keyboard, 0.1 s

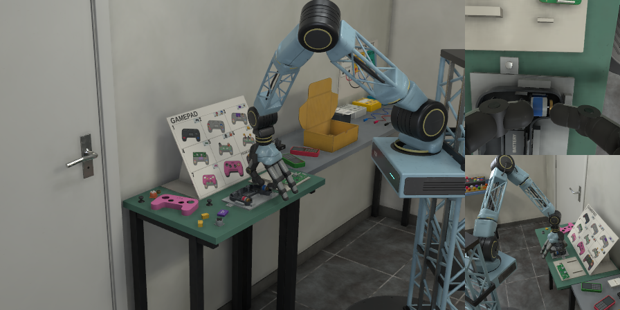R 128 847 2029, 8 99 9, 77 0 -63, 15, tips 0 -21 158, 30 106 171, 0 18 160, -30 106 171. Camera 1683, 0 34 94, 100 -1 0

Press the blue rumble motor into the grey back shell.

> f2 x15
